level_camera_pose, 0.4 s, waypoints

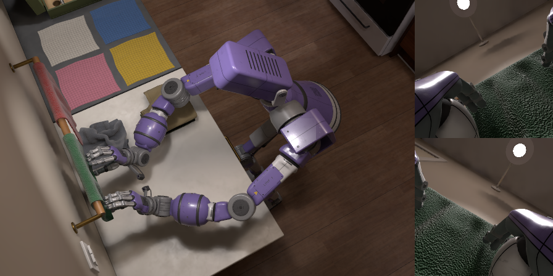R -393 1297 515, -80 -24 -55, 22 -97 11, 76, tips 15 5 124, 21 98 126, 4 95 125, -13 94 122. L -329 1298 387, -91 -24 -34, -21 97 -11, 72, tips 15 -6 124, 21 -93 125, 4 -94 125, -12 -95 122. Base. Camera 2415, 0 90 44, 100 0 0
R402824379420476445522403511076t500500500i500500500m500500500r500500500 L418825347409476466479597489072t500500500i500500500m500500500r500500500 B500500500

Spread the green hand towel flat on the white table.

R402826379420476445522403511068t500507500i501506499m500490500r500490500 L418826347409476466479597489057t500492500i500510500m500510500r500510500
